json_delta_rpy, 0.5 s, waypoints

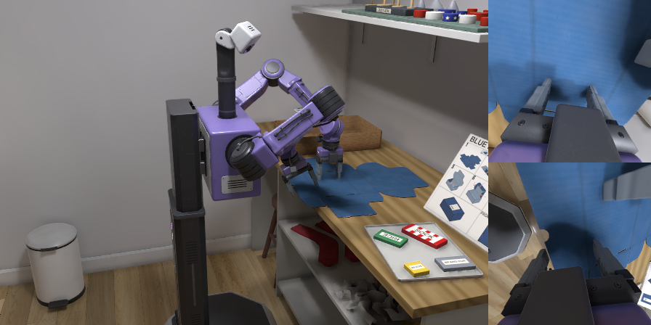R 342 -3 12, 42 -3 -91, 91 -4 42, 88. L 476 76 15, 0 0 -100, -100 5 0, 70. Base. Camera -260 -1583 778, 21 91 -37, 97 -23 -1

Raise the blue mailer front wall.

{"right": {"position": {"x": 17.2, "y": 3.9, "z": -6.2}, "rotation": {"roll": 0.1, "pitch": 0.0, "yaw": 0.1}}, "left": {"position": {"x": 0.2, "y": 0.0, "z": -8.1}, "rotation": {"roll": 0.2, "pitch": -0.8, "yaw": 0.0}}}
